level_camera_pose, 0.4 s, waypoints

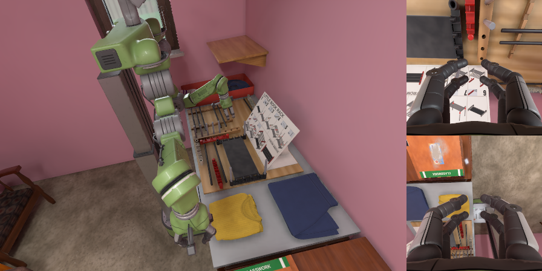R -94 564 225, 0 100 0, -99 0 -16, 23, tips 18 -20 147, 18 19 147, -18 19 147, -18 -20 146. L 75 762 1043, 18 98 3, -16 0 99, 24, tips 18 20 147, 18 -20 147, -18 -19 147, -18 19 147. Base. Camera 952, -9 66 75, 99 13 0
R477641306500600500401500484023t500500500i500500500m500500500r500500500 L519690511518598503484500599024t500500500i500500500m500500500r500500500 B500500500

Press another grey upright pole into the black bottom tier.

R477641306500600500401500483023i500501500 L504695517517598505471500596024r500499500
